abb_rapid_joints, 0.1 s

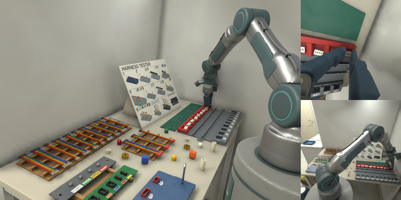R joints 56 51 81 -22 33 144, 384 -621 35, -2 -33 -94, -7 -94 33, 15. Torso joints 129. Base. Camera 165 756 466, 38 -87 -31, -90 -42 8
MoveAbsJ [56.3,51.5,81.2,-21.5,33.4,144.2], vmax, fine, tool0;
g_MoveTo 15.1;
Set_torso [128.7];
Set_base [0.0,0.0,0.0];

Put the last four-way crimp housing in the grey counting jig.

MoveAbsJ [56.2,51.6,81.3,-21.6,33.4,144.4], vmax, fine, tool0;
g_MoveTo 30.1;
Set_base [0.1,0.2,0.0];
